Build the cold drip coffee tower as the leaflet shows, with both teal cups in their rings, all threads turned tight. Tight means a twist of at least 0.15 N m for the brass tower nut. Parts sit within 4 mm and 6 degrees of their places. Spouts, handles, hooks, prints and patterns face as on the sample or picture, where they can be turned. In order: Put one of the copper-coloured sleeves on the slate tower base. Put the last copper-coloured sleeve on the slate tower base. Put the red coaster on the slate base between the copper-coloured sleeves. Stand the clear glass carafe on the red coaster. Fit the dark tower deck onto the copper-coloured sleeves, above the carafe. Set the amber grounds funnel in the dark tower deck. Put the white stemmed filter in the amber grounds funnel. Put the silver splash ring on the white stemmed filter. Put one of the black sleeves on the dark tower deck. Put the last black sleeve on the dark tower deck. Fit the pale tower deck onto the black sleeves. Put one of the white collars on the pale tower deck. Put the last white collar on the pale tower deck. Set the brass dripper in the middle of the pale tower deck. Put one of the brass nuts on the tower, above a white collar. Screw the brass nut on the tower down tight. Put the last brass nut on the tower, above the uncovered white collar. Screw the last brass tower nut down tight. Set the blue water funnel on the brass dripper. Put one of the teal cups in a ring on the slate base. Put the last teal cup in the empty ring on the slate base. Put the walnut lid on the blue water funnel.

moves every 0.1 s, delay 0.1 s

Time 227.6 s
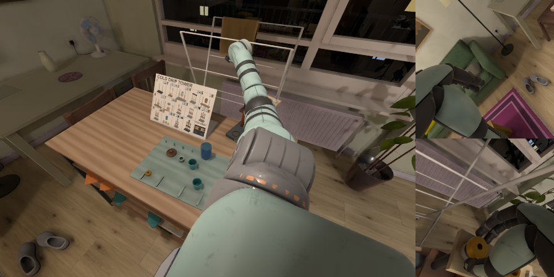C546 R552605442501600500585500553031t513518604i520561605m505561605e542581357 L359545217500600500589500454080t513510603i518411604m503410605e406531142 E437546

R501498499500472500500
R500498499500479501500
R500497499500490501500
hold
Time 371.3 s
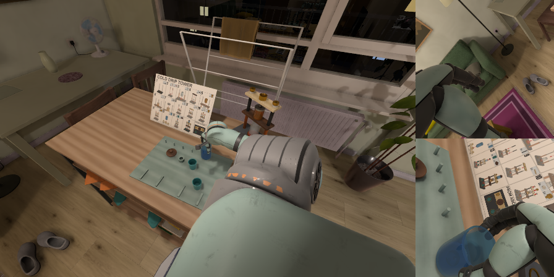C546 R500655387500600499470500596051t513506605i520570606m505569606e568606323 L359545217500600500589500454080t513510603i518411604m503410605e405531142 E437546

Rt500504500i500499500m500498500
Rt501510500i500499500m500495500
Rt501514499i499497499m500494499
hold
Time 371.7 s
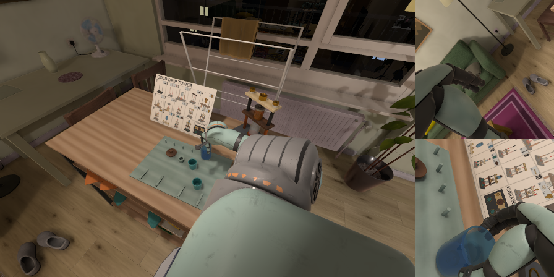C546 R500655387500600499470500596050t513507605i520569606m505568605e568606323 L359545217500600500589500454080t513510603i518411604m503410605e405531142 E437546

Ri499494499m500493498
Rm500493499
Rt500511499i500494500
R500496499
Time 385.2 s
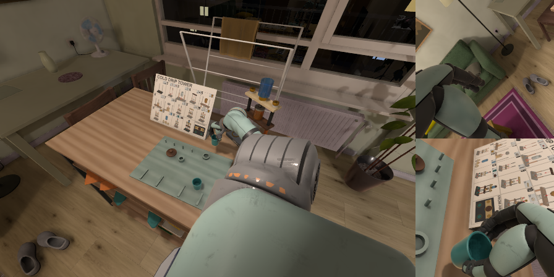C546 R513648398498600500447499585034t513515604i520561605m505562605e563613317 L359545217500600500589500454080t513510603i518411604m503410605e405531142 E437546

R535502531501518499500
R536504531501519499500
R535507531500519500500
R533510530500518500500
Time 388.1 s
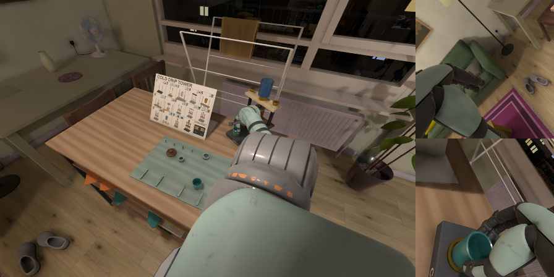C546 R542660425498600501496499600035t513514604i520562605m505562605e556610329 L359545217500600500589500454080t513510603i518411604m503410605e405531142 E437546

R500497499t500498500i500502500m500502500
R500495499t500498500i500502500m500503500
R500488499t500495500i500506500m500507500
R499482497t500494500i500508500m500508500
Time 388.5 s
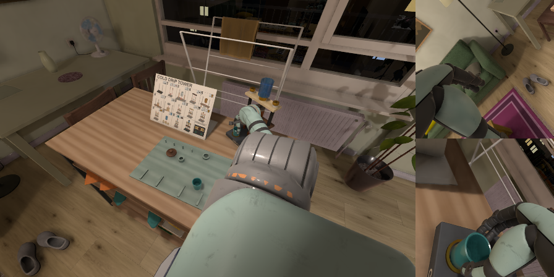C546 R542659424498600501496499600041t513512605i520564605m505565606e556610329 L359545217500600500589500454080t513510603i518411604m503410605e405531142 E437546

R493479487500496500500
R485479475500491500500
R478483465500487500500t500499500
R474487458500484500500
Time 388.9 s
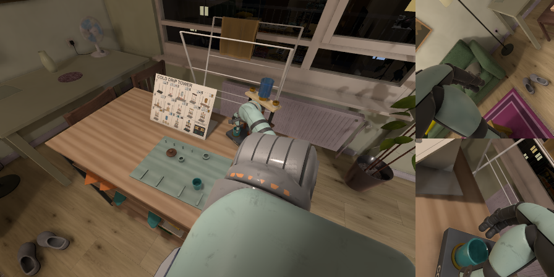C546 R537651417498600501487498599053t513507605i520572605m505572606e560611324 L359545217500600500589500454080t513510603i518411604m503410605e405531142 E437546

R472491455499483500500
R471494454499483499500e510505474
R470496454499482500500e508505475
R470497455499482500500
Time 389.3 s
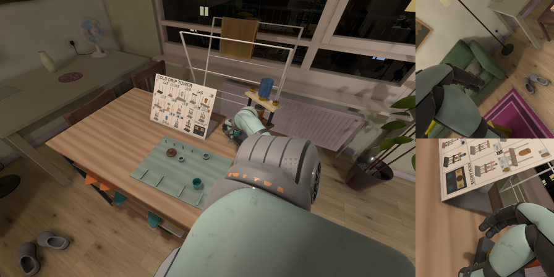C546 R524648398499600501463499593053t513506605i520572605m505572606e565614313 L359545217500600500589500454080t513510603i518411604m503410605e405531143 E437546

R471499455499483500500
R471499455499483500500
R471501455499482500500
R470502454499482500500e502502482
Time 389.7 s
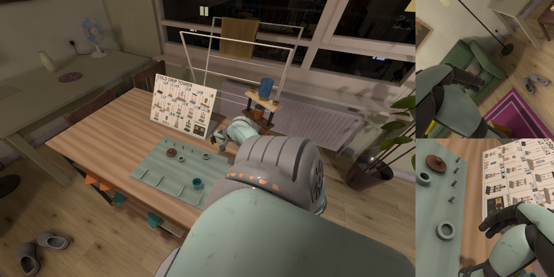C546 R512647379500600501441499580053t513506605i520572605m505572606e569614304 L359545217500600500589500454080t513510603i518411604m503410605e405531143 E437546

R470503454499482501500e500504483
R471504455499483500500e500503485
R472507456499483500500e498504487
R473509459499484500500
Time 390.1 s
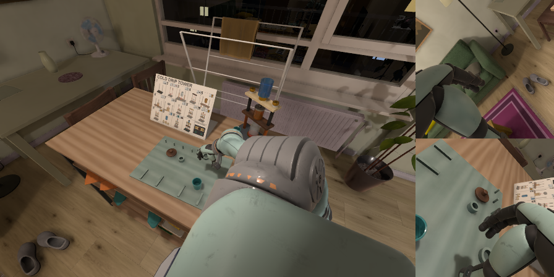C546 R499649360500600501422500563053t513506605i520572605m505572606e569616296 L359545217500600500589500454080t513510603i518411604m503410605e405531143 E437546

R478512467499487500500
R485512476499490500500
R492510486
R497507494500498501500
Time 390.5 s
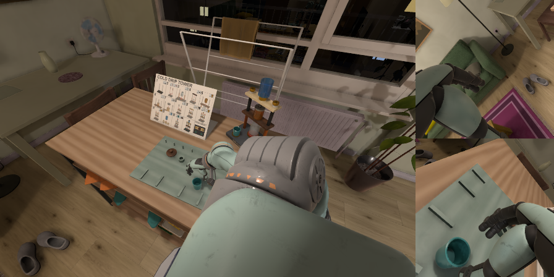C546 R490654347501600500412501548053t513506605i520572605m505572606e567617292 L359545217500600500589500454080t513510603i518411604m503410605e405531143 E437546

hold
hold
hold
R500506501499499500500
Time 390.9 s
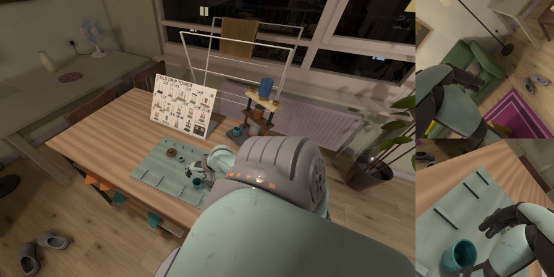C546 R490656346500600500412500547053t513506605i520572605m505572606e567617291 L359545217500600500589500454080t513510603i518411604m503410605e405531143 E437546

R500513501
R500516501
R501516500
R501512500
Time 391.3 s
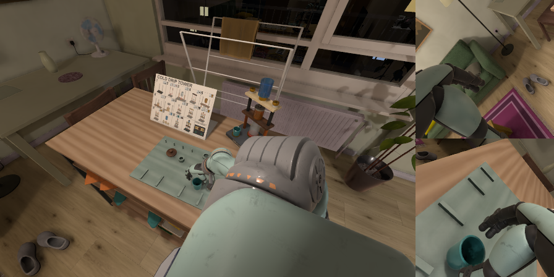C546 R490662346500600499411500546053t513506605i520572605m505572606e566618291 L359545217500600500589500454080t513510603i518411604m503410605e405531143 E437546

R501506500
hold
hold
Rt500503500i500497500m500497500
Rt500505500i500495500m500495500
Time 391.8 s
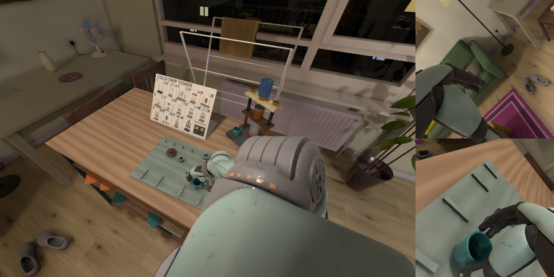C546 R490665346500600499411500546053t513506605i520572605m505572606e566618290 L359545217500600500589500454080t513510603i518411604m503410605e405531143 E437546

Rt500505500i500495500m500495500
Rt500505500i500495500m500495500
Rt500504500i500495500m500494500
Rt500504500i500495500m500494500
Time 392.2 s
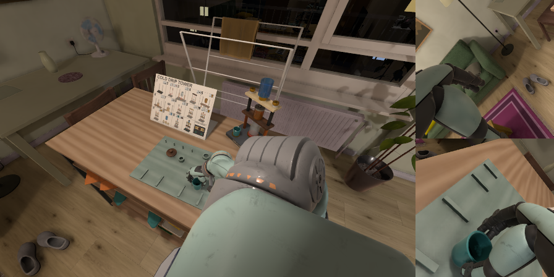C546 R490665346500600499411500546041t513512605i520565605m505566606e566618290 L359545217500600500589500454080t513510603i518411604m503410605e405531143 E437546

Rt500504500i500495500m500494500
Rt500499500i500495500m500499500
Rt500503500i500499500m500498499
Rt500508499i499498500m500497499
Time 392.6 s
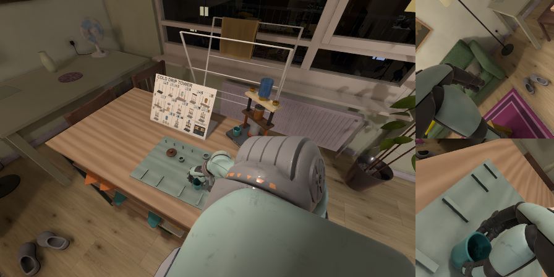C546 R490665346500600499411500546037t513512605i520561606m505562606e566618290 L359545217500600500589500454080t513510603i518411604m503410605e405531143 E437546

Rt501511498i499498499
Ri499496499m500495499
Ri500495499
R500499500m500494498
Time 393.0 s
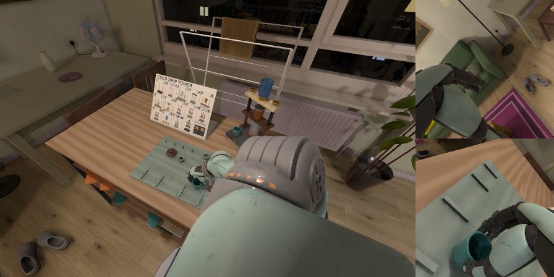C546 R490665346500600499411500546035t513514604i520562605m505562606e566618290 L359545217500600500589500454080t513510603i518411604m503410605e405531143 E437546

Rt500509499
hold
hold
R503492502500501500500e500500499
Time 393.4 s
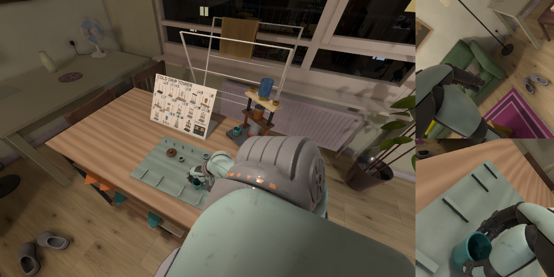C546 R490665346500600499411500546035t513514604i520561605m505561605e566618290 L359545217500600500589500454080t513510603i518411604m503410605e405531143 E437546

R508484506500502500500e503498501
R519480515500506500500
R531481525500510500500
R537484531500513500500
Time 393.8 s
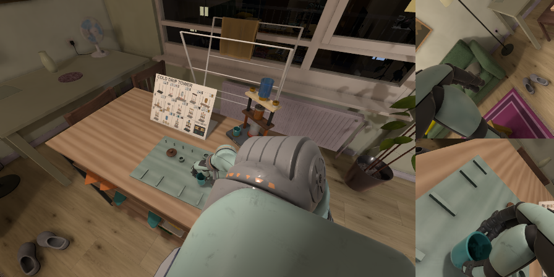C546 R494659349500600499414501550035t513514604i520561605m505561605e568617290 L359545217500600500589500454080t513510603i518411604m503410605e405531143 E437546

R540487533500514500500
R541490533500513500500e512490504
R541492534501513500500
R541493534501514500500
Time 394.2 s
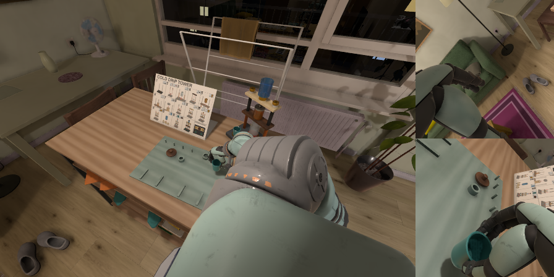C546 R513653365500600499427500568035t513514604i520561605m505561605e575611293 L359545217500600500589500454080t513510603i518411604m503410605e405531143 E437546

R541494533500514500500
R540496533500514500500
R541497534501514500500e501497509
R541499534501514500500
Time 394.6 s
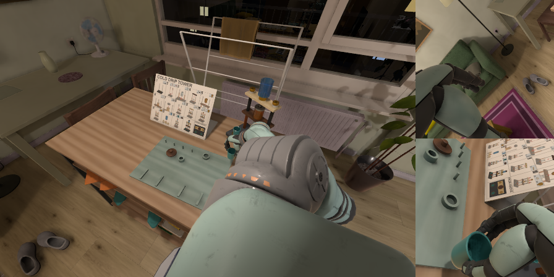C546 R531652380499600499443500582035t513514604i520561605m505561605e579607297 L359545217500600500589500454080t513510603i518411604m503410605e405531143 E437546

R540501533500514499500
R540503533500514499500
R538505532501513499500
R530508525501510499500
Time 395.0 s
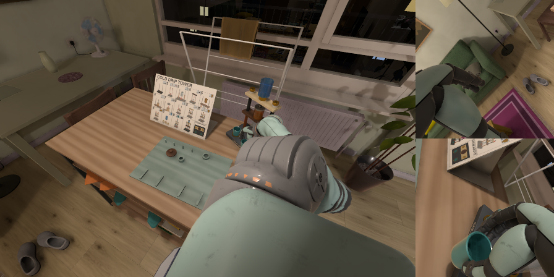C546 R549653395498600499461500592035t513514604i520561605m505561605e579605303 L359545217500600500589500454080t513510603i518411604m503410605e405531143 E437546

R522511517501508500500
R512509509
R504506504500502499500
hold
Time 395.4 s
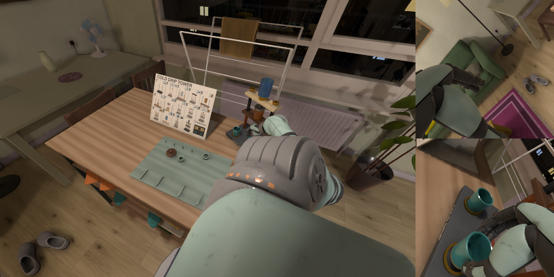C546 R557657401498600500470500595035t513514604i520561605m505561605e577606308 L359545217500600500589500454080t513510603i518411604m503410605e405531142 E437546

hold
R499499499
hold
hold
hold
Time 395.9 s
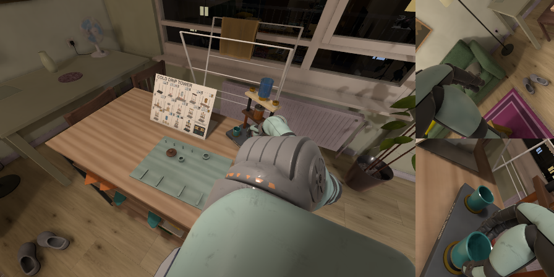C546 R557658402499600500471500596035t513514604i520561605m505561605e576606308 L359545217500600500589500454080t513510603i518411604m503410605e405531142 E437546

hold
R499498499
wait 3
R500500500
R501502500
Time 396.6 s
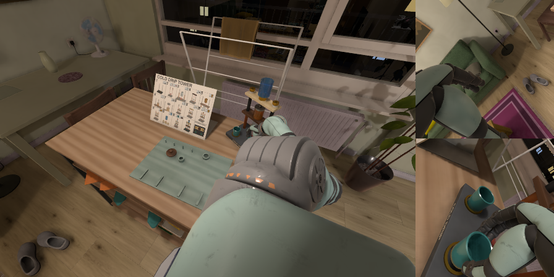C546 R557658401499600500471500596035t513514604i520561605m505561605e576606308 L359545217500600500589500454080t513510603i518411604m503410605e405531143 E437546

R501502500
R500503500e496504499
R500503499
R500503499
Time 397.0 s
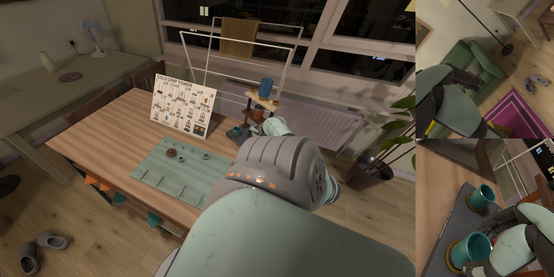C546 R557659402498600500471500596035t513514604i520561605m505561605e575607309 L359545217500600500589500454080t513510603i518411604m503410605e405531142 E437546

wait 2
Rt500507499i499497499m500497499
R500498500t500502500i500499500m500499500
Rt500499500i500501500m500501500
R500497500t500499500i500501500m500501500
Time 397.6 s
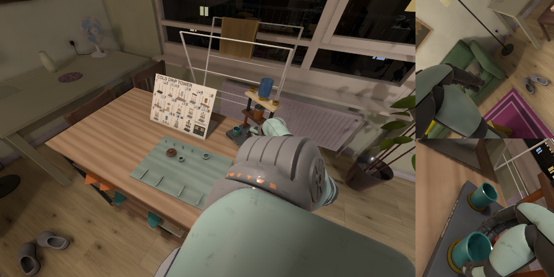C546 R557660402499600500471500596036t513513604i520562605m505561605e575607309 L359545217500600500589500454080t513510603i518411604m503410605e405531143 E437546

Rt500498500i500502500m500502500
R500496499t500498500i500503500m500502500
R500489499t500495500i500507500m500507500
R498483499t500494500i500509500m500509500
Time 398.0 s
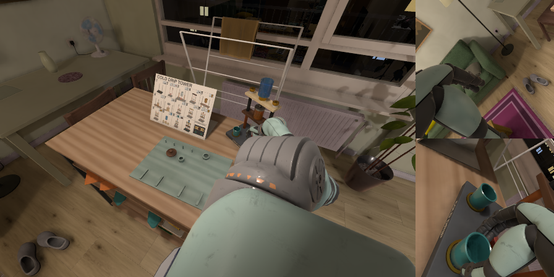C546 R557659401499600499471500596041t513511604i520564605m505564605e575607308 L359545217500600500589500454080t513510603i518411604m503410605e405531142 E437546

R487480499500498500500t500496500m500507500
R473481498500496500500t500505500i500496500m500496500
R461485496500494500500t500512500i500489500m500489500
R452489495500492500500t500504500i499499500m500499500
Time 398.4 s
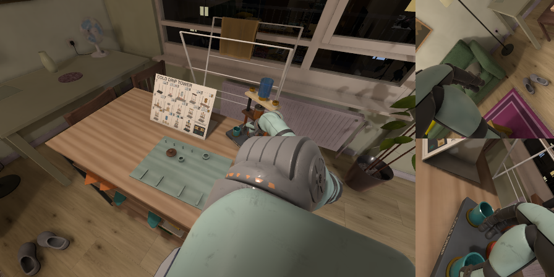C546 R549652401499600500467500594047t513509605i520568605m505568606e577605309 L359545217500600500589500454080t513510603i518411604m503410605e405531143 E437546

R448492495500492500500t500508499i499497499m500497499e485509509
R448495495500493500500t500503500i500495500m500496500
R448497495500492500500t500504500i500495500m500495500
R449498495500492500500t500499500i500499500m500499500
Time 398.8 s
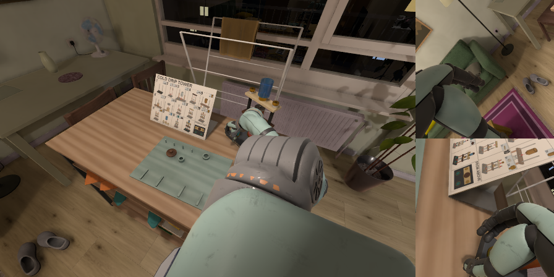C546 R530650399500600500458500591034t513517604i520563605m505563605e571609313 L359545217500600500589500454080t513510603i518411604m503410605e405531142 E437546

R449499495500492501500t500504499i500499499m500498499
R449499495500492501500t500501500i500498500m500498500
R449500495500492500500t500502500i500499500e473511513
R449501495500493500500t500505499i500497500m500497499
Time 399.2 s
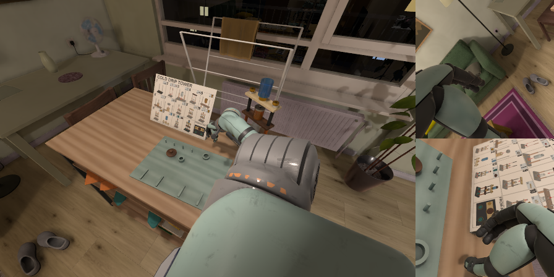C546 R504650397500600500446500584029t513519604i520560605m505560605e562612319 L359545217500600500589500454080t513510603i518411604m503410605e405531142 E437546

R449503495500493500500t500500501i500499500m501500500
R449503495500492500500m500501500
R449504494500492501500t500498501
R450505494501492501500t500499500i500501500
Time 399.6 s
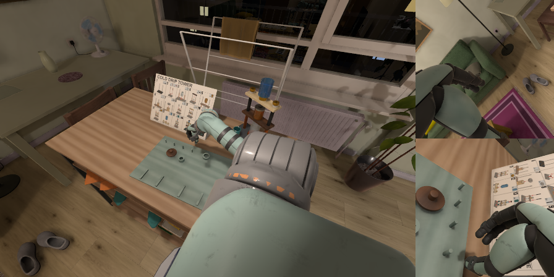C546 R481652395500600500436501577027t513519605i520559605m506559605e549616325 L359545217500600500589500454080t513510603i518411604m503410605e405531142 E437546

R451507495501493500500
R454509495500493500500
R464511496500494501500
R475511497500496501500
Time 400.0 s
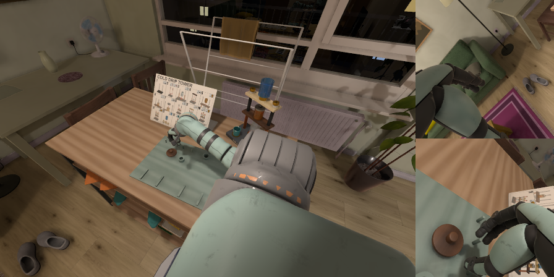C546 R460656393501600500428500570028t513519605i520560605m505560605e534618330 L359545217500600500589500454080t513510603i518411604m503410605e405531142 E437546

R487508498
R496505499
R500502499
hold
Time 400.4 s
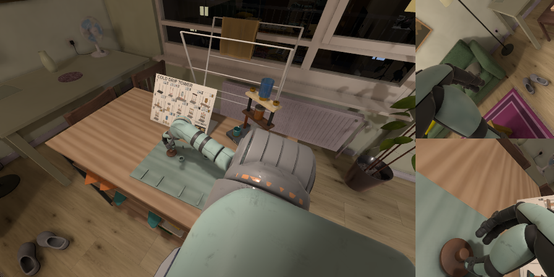C546 R455660393500600500427500568028t513519605i520560605m505560605e529618331 L359545216500600500589500454080t513510603i518411604m503410605e406531142 E437546

hold
hold
hold
hold
R502498499
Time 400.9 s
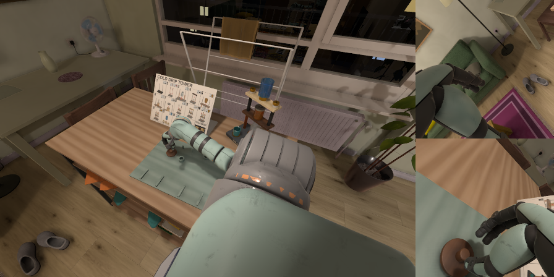C546 R455660393500600500427500568028t513519605i520560605m505560605e528618330 L359545217500600500589500454080t513510603i518411604m503410605e406531142 E437546

hold
R502499500
hold
hold
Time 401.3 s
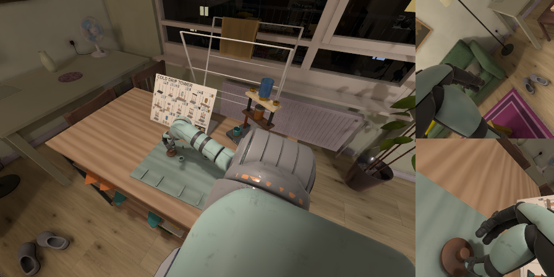C546 R455660393500600500427500568028t513519605i520560605m505560605e529618330 L359545217500600500589500454080t513510603i518411604m503410605e406531142 E437546

R500505499
R500511499
R501515499
R501515499
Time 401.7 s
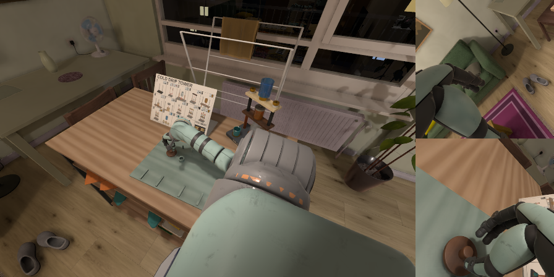C546 R455663393500600500427500568028t513519605i520560605m505560605e528618330 L359545217500600500589500454080t513510603i518411604m503410605e406531142 E437546

R501510500
R501505500
hold
hold
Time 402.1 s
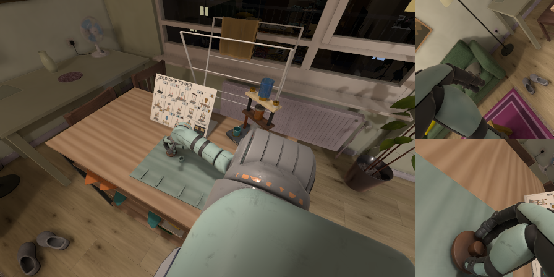C546 R455668393500600500427500568028t513519605i520560605m505560605e527619329 L359545217500600500589500454080t513510603i518411604m503410605e406531142 E437546

Rt500504500i500498500m500498500
Rt500506500i500496500m500496500
Rm500496500
Rt500505500i500496500m500496500
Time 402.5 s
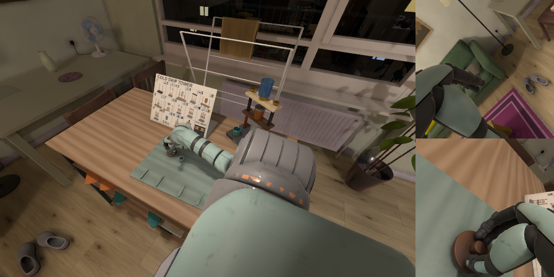C546 R455668393500600500427500568022t513523605i520557605m505557605e527619329 L359545217500600500589500454080t513510603i518411604m503410605e406531142 E437546

Rt500505500i500496500m500496500
Rt500505500i500496500m500496500
Rt500505500i500496500m500496500
Rt500501500i500496500m500495500
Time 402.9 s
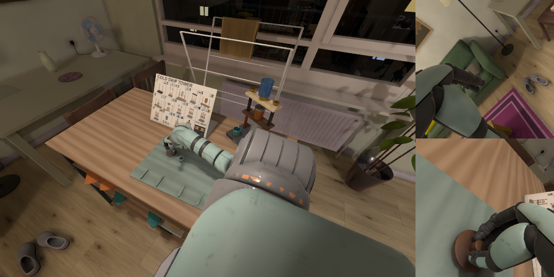C546 R455668393500600500427500568013t513528605i520553605m505553605e527619329 L359545217500600500589500454080t513510603i518411604m503410605e406531142 E437546

Rt500503499i500499500m500499500
Rt500507497i499499499m500498498
Rt501511497i499498499m500498498
Rt501509497
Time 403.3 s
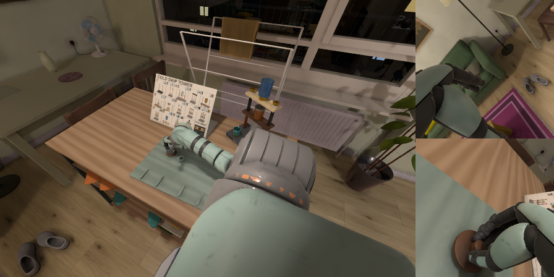C546 R455668393500600500427500568011t513529604i520552605m505552605e527619329 L359545217500600500589500454080t513510603i518411604m503410605e406531142 E437546

Ri500496499m500496499
hold
hold
R503490500i499496499
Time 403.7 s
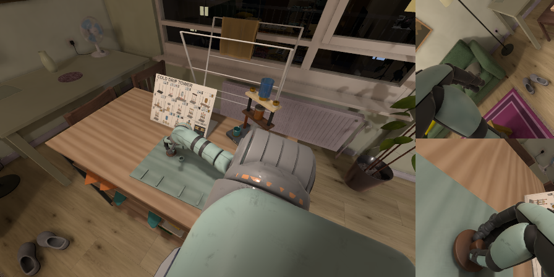C546 R455668393500600500427500568010t513530604i520552605m505552605e527619329 L359545217500600500589500454080t513510603i518411604m503410605e406531142 E437546

R508480501500501500500
R518469504500503499500
R528460507500505500500e518496502
R533457509500507500500
